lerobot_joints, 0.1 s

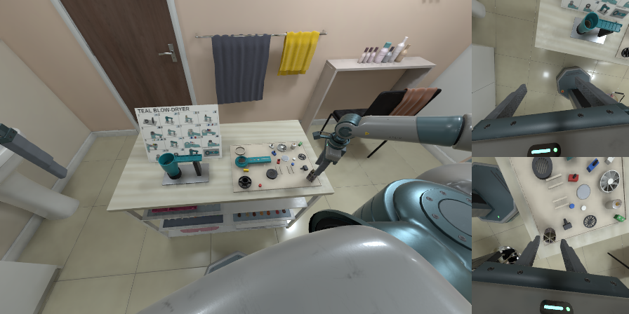R joints 85 95 -114 118 -104 65 -17, 350 -564 953, 0 0 -100, 69 -73 0, 54. L joints -26 131 33 123 121 -71 49, 463 327 1275, 0 0 -100, 0 -100 0, 128. Torso joints 861. Base. Head -24 52. Camera 122 -32 1579, 56 -25 -79, -40 -91 0
{"right_j1.pos": 85.0, "right_j2.pos": 94.6, "right_j3.pos": -113.7, "right_j4.pos": 117.9, "right_j5.pos": -103.9, "right_j6.pos": 64.6, "right_j7.pos": -17.2, "right_grip.pos": 42, "left_j1.pos": -26.3, "left_j2.pos": 130.6, "left_j3.pos": 32.9, "left_j4.pos": 123.0, "left_j5.pos": 121.0, "left_j6.pos": -71.3, "left_j7.pos": 48.6, "left_grip.pos": 100, "t1.pos": 861.2, "forward.pos": 0.0, "left.pos": 0.0, "turn_left.pos": 0.0, "pan.pos": -23.8, "tilt.pos": 51.9}

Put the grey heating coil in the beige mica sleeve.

{"right_j1.pos": 84.8, "right_j2.pos": 94.6, "right_j3.pos": -113.9, "right_j4.pos": 118.1, "right_j5.pos": -104.3, "right_j6.pos": 64.2, "right_j7.pos": -17.0, "right_grip.pos": 42, "left_j1.pos": -26.3, "left_j2.pos": 130.6, "left_j3.pos": 32.9, "left_j4.pos": 123.0, "left_j5.pos": 121.0, "left_j6.pos": -71.3, "left_j7.pos": 48.6, "left_grip.pos": 100, "t1.pos": 861.2, "forward.pos": 0.0, "left.pos": 0.1, "turn_left.pos": 0.0, "pan.pos": -23.8, "tilt.pos": 51.9}
